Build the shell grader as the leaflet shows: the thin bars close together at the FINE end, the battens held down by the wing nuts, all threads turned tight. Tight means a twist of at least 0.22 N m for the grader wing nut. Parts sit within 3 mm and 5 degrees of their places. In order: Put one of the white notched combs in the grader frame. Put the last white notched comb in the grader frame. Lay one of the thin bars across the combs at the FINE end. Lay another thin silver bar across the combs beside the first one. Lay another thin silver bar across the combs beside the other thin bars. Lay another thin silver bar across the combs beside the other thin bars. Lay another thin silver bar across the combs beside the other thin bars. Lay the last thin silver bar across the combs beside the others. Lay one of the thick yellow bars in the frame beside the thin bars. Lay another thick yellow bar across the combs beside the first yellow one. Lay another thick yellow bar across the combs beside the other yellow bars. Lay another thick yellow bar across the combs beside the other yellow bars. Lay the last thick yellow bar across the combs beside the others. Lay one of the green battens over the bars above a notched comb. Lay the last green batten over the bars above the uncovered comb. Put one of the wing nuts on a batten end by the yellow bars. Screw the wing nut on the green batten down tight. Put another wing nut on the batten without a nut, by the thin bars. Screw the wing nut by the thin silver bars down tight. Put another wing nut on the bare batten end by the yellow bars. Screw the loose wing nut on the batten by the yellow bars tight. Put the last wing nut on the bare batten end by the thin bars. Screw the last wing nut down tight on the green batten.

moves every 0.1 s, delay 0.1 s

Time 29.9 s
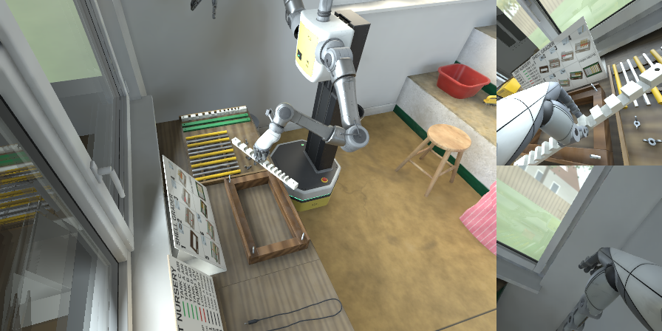C546 R441650682458590488410457490104t509490633i525612635m507613635r489613631e540604758 L515732482501600499573500568007t516465634i517432635m507452567r489453560e616715494

Lt503460481
L500499501t503461481
L500499500t503461481
L503498496500502500500t503461481
L508498489500504500500t503460481
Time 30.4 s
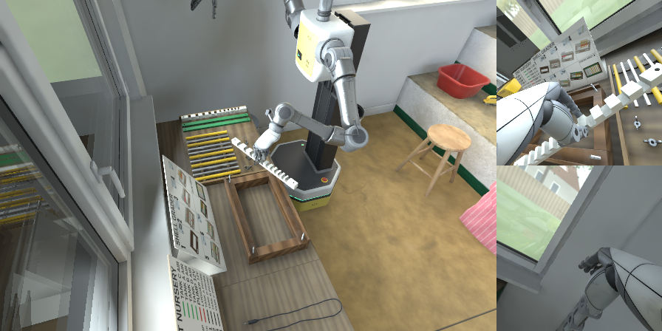C546 R441650682458590488410457490104t509490633i525612635m507613635r489613631e540604758 L515733482501600498574500568007t516465634i517432635m507452567r489453560e616715494

L515498479500507500500t503460481
L522498470500511500500t503461481
L526498463499514500500t503461481
L528499459499515500500t503461481
L529498457499515500500t503461481
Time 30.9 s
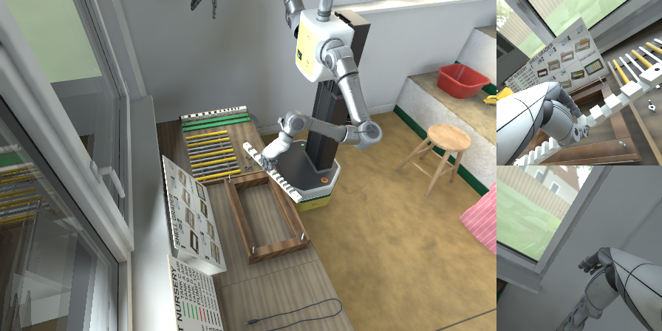C546 R441650682458590488410457490104t509490633i525612635m507613635r489613631e540604758 L525733465502600498586500550007t516465634i517432635m507452567r489453560e631706493

L529498457499515500500t503461481
L526499461500514500500t503461481
L522502467500511500500t503461481
L517507476499507500500t503461481
L511511485499504500500t503461481
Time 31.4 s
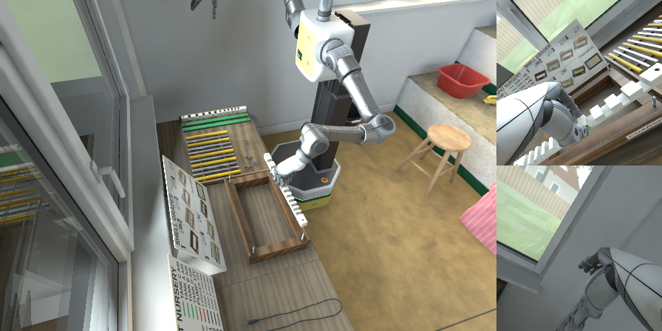C546 R441650682458590488410457490104t509490633i525612635m507613635r489613631e540604758 L537734445501600497596500530007t516465634i517432635m507452567r489453560e638698491

L507511493t503461481
L504509497t503461481
L503505499t502461481
Lt502461481
Lt502461481
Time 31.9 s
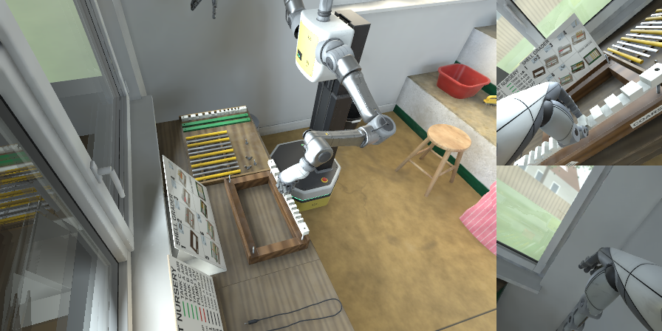C546 R441650682458590488410457490104t509490633i525612635m507613635r489613631e540604757 L539739442501600497596500528007t516465634i517432635m507452567r489453560e639700492

Lt502461481
Lt502461481
Lt502461481
L501498502500501501500t502461481
L501499502500501502500t502461481
L502500502501500502500t502461481
L502500502t502461481
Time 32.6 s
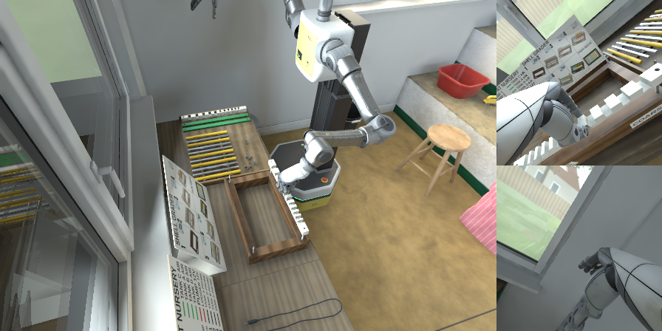C546 R441650682458590488410457490104t509490633i525612635m507613635r489613631e540604757 L539739442499600497596501527007t516465634i517432635m507452567r489453560e639700493

L501501502t502461481
L500501501t502461481
L500501501t502461481
Lt502461481
L501500502t502461481
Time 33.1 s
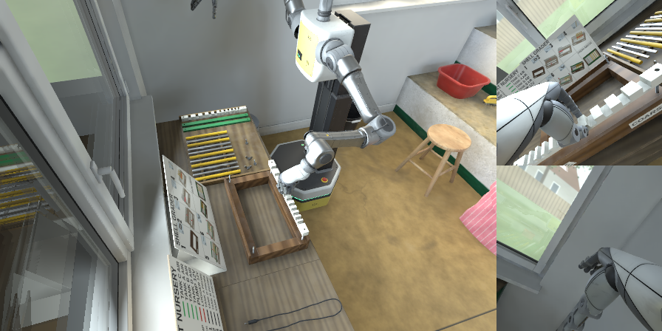C546 R441650682458590488410457490104t509490633i525612635m507613635r489613631e540604757 L539741443499600498596502528007t516465634i517432635m507452567r489453560e639701493

Lt502461481
L501500501t502461481
L501501501t502461481
L501503501t502461481
L501505501t502461481
Lt502461481
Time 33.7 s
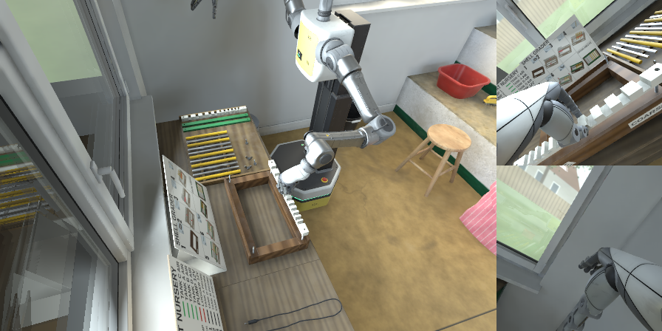C546 R441650682458590488410457490104t509490633i525612635m507613635r489613631e540604757 L539741443499600498596502528007t516465634i517432635m507452567r489453560e639701493

L501505500t502461481
Lt502461481
Lt502461481
Lt502461481
L501503501t502461481
L500499501t502461481
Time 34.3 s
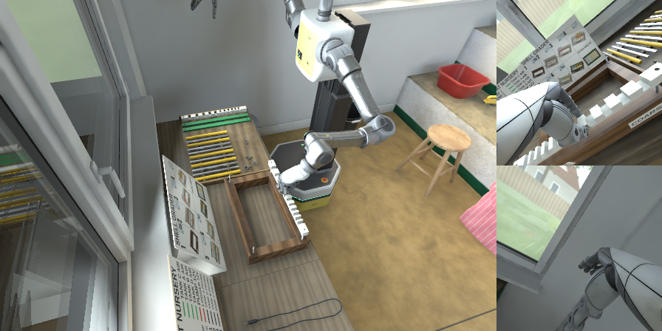C546 R441650682458590488410457490104t509490633i525612635m507613635r489613631e540604757 L539741443499600498596502528007t516465634i517432635m507452567r489453560e639701493

L500495501t502461481
L500491501t502461481
L501491501t502461481
Lt502461481
Lt502461481
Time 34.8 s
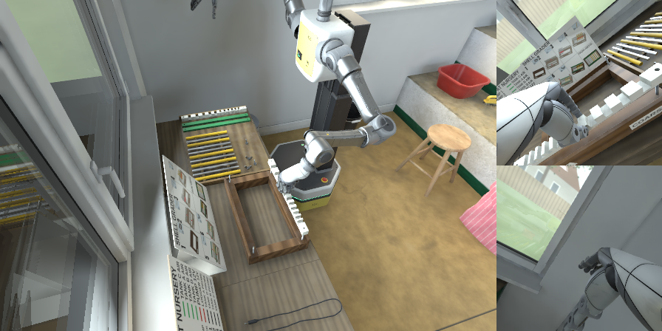C546 R441650682458590488410457490104t509490633i525612635m507613635r489613631e540604757 L539739443499600498596502528007t516465634i517432635m507452567r489453560e639700493

Lt502461481
L500498501t502461481i508540478
L501498501t502461481
L502500500t502461481
L502501500t502461481
L501501501t502461481
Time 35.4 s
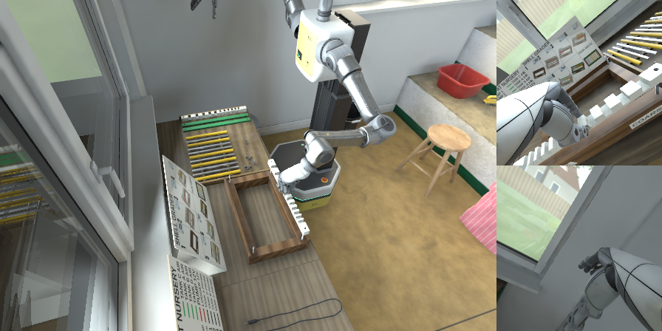C546 R441650682458590488410457490104t509490633i525612635m507613635r489613631e540604757 L539739442499600498596502528007t516465634i517432635m507452567r489453560e639700493

L500501501t502461481
L500501501t502461481
L501501501t502461481
L501500501t502461481
L501500502t502461481
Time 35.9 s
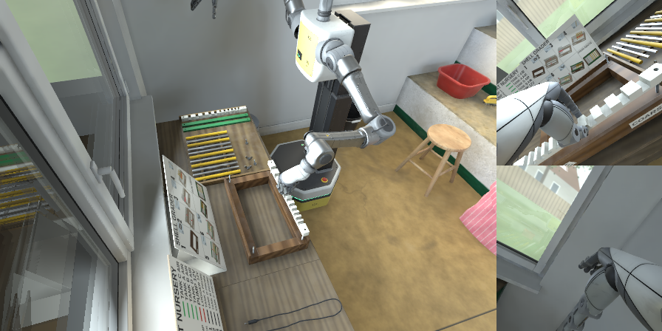C546 R441650682458590488410457490104t509490633i525612635m507613635r489613631e540604757 L539741442499600498596502528007t516465634i517432635m507452567r489453560e639701493

Lt502461481
L501500501t502461481
L501501501t502461481
L500502501t502461481
L500502501t502461481
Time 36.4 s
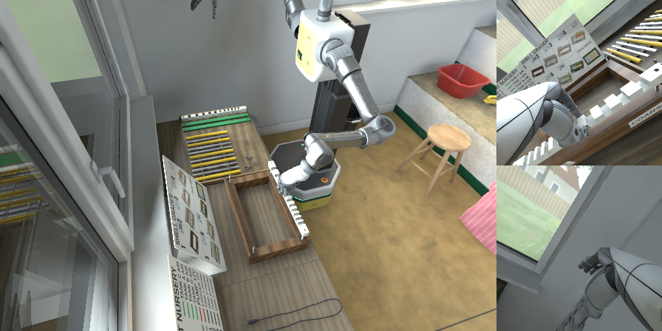C546 R441650682458590488410457490104t509490633i525612635m507613635r489613631e540604757 L539742442499600498596502528007t516465634i517432635m507452567r489453560e639702493

L501501501t502461481
Lt502461481
Lt502461481i508540478
Lt502461481
Lt502461481
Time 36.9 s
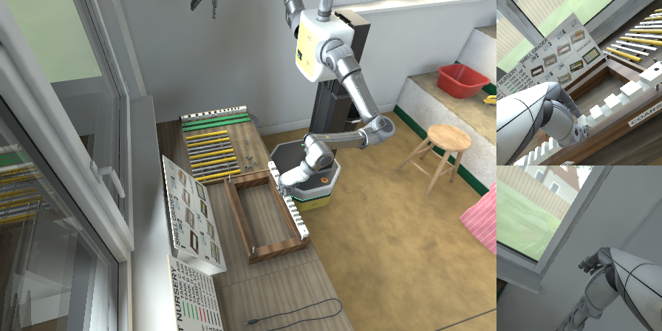C546 R441650682458590488410457490104t509490633i525612635m507613635r489613631e540604757 L539743442499600498596502528007t516465634i517432635m507452567r489453560e639702494

L500500501t502461481
L500503501t502461481
L501506501t502461481
L501507501t502461481
L501508501t502461481
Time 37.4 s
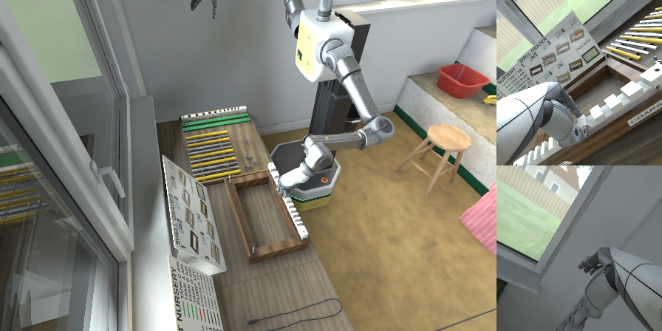C546 R441650682458590488410457490104t509490633i525612635m507613635r489613631e540604757 L539746442499600498596502528007t516465634i517432635m507452567r489453560e639703494

L501508501t502461481
L501507502t502461481
L500506502t501463483i507539480
L500504501t500481494i503520493
Lt500500499i500501500
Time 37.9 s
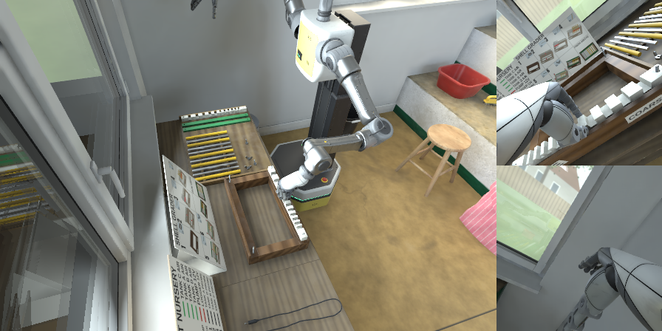C546 R441650682458590488410457490104t509490633i525612635m507613635r489613631e540604757 L539750442499600498596502528007t516465634i517432635m507452567r489453560e639705495

Lt500500499i500499500
Lt500500499i500499500
hold
Lt500501500i500499499
Lt499507501i500495500m500501505r500502504
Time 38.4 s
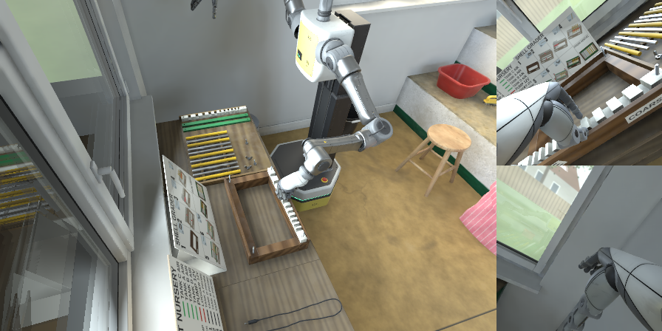C546 R441650682458590488410457490104t509490633i525612635m507613635r489613631e540604757 L539750442499600498596502528010t516467633i517430635m507452567r489453560e638705495

L501499501t499506501m500502508r500503507
Lm500502508r500503507
Li499500500m499500507r500501506
L501495501r500500504
L501488501t500499500i499499500m500499504r500500503
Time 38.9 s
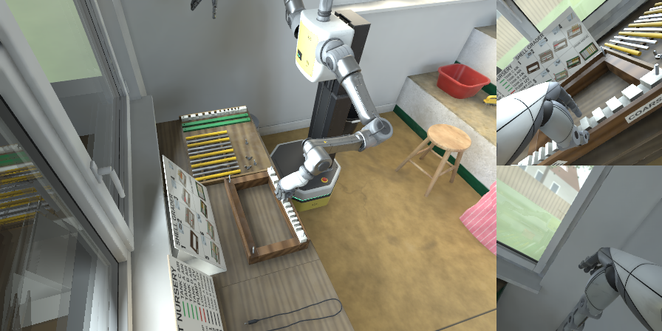C546 R441650682458590488410457490104t509490633i525612635m507613635r489613631e540604757 L539749442499600498596502528017t515473634i516425635m507454578r489456569e639705495

L501479501t501495500i500503500
L501472502t500498500
L496472510500498500500t500492498i501509498m500500499
L488478522500494500500t500501500i500501500m499500500
L480487535500490500500e493513503
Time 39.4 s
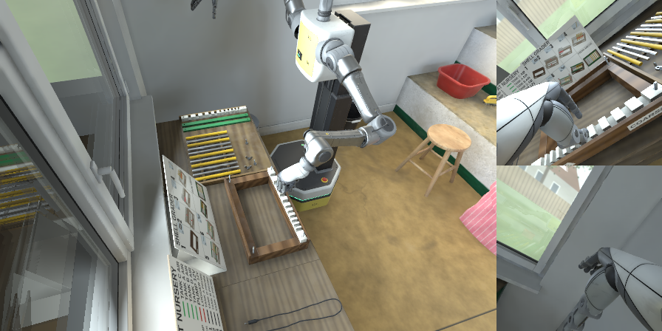C546 R441650682458590488410457490104t509490633i525612635m507613635r489613631e540604757 L537738447499600498595502532009t516467633i517431634m507453580r489456571e639701493

L475496545500487500500m500500501
L473501549500486500500
L472501550500487500500t500501500
L472501550501487500500
L473502550501486500500
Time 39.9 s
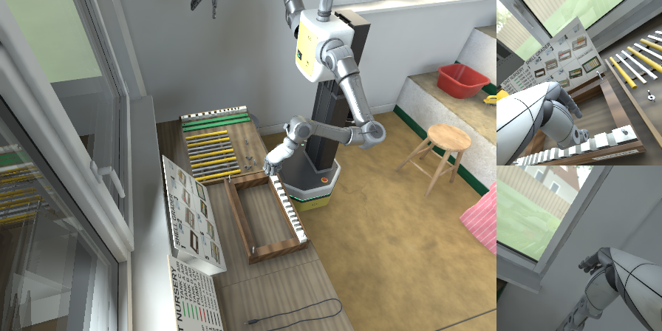C546 R441650682458590488410457490104t509490633i525612635m507613635r489613631e540604757 L524737472500600497584502554014t515471634i516428635m507453580r489456571e630713496

L472502550501486500500
L472502549501486500500
L472502549500487500500
L473502550500487500500
L473502549501486500500
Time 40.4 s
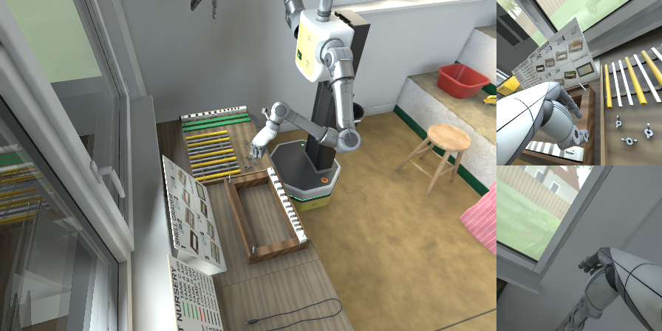C546 R441650682458590488410457490104t509490633i525612635m507613635r489613631e540604757 L509739499500600498567502574014t515471634i516428635m507453580r489456571e606726502

L473502549501486500500
L473502547501488500500e444512519
L474501545501489500500e451474486
L475501543501489499500e450430455
L477502542501488499500e439409455
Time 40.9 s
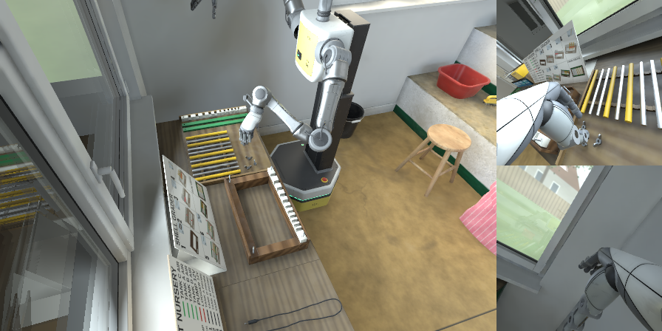C546 R441650682458590488410457490104t509490633i525612635m507613635r489613631e540604758 L495740525499600497548503587014t515471634i516428635m507453580r489456571e578718500

L477503544502487499500e429414478
L476502546503486499500e426430502
L474500547502485499500e428445519
L474500548502486499500e433459532
L474500549502486499500e440469539
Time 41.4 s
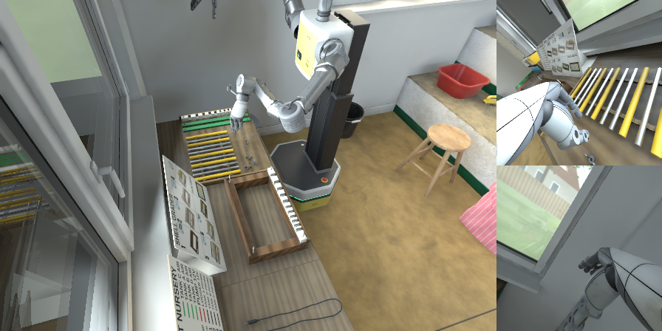C546 R440650682458590488410457490104t509490633i525612635m507613635r489613631e540604758 L482742549500600497524503597014t515471634i516428635m507453580r489456571e540685504

L474501549502486499500e446477545
L473502549502486500500e451477549
L473501549501486500500e455474553
L474501549501487500500e459472557
L474501549501487500500e464471561
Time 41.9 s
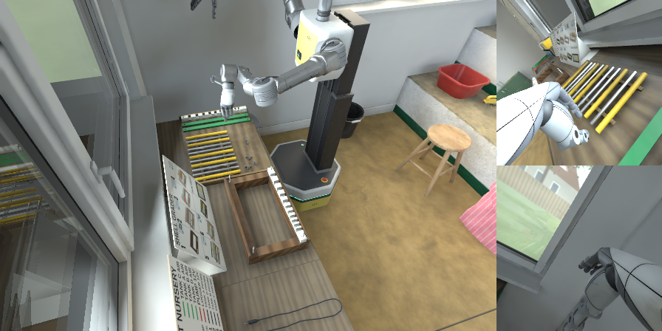C546 R440650682458590488410457490104t509490633i525612635m507613635r489613631e540604758 L468743576501600499498501600014t515471634i516428635m507453580r489456571e515671532

L474501548501487500500e469474566
L474503546501487501500e475479569
L476507543501489501500e483493565
L480512536501492501500e491508554
L485516528501495501500
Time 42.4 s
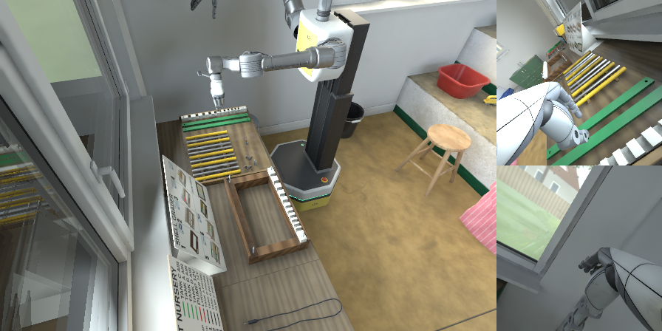C546 R440650683458590488410457490104t509490633i525612635m507613635r489613631e540604758 L455747600501600499476501597014t515471634i516428635m507453580r489456571e505665566

L488520522
L491522519500499501500
L493518514
L496513508
L499507503
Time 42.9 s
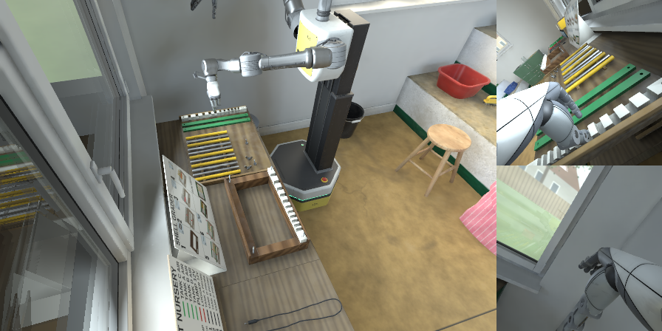C546 R440650683458590488410457490104t509490633i525612635m507613635r489613631e540604757 L450757610501600499473501596014t515471634i516428635m507453580r489456571e506674582

hold
hold
hold
hold
hold
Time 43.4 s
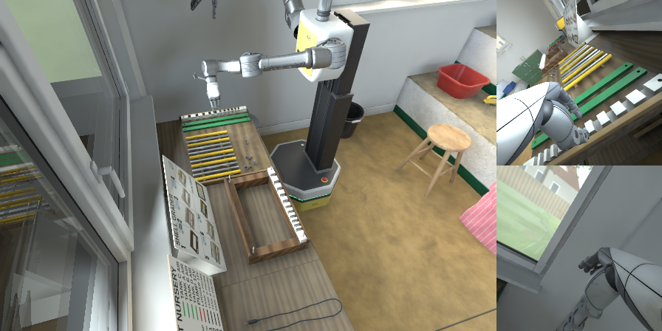C546 R441650682458590488410457490104t509490633i525612635m507613635r489613631e540604758 L450758610500600499474501596014t515471634i516428635m507453580r489456571e506675583

L502499498
hold
L502499498
hold
hold
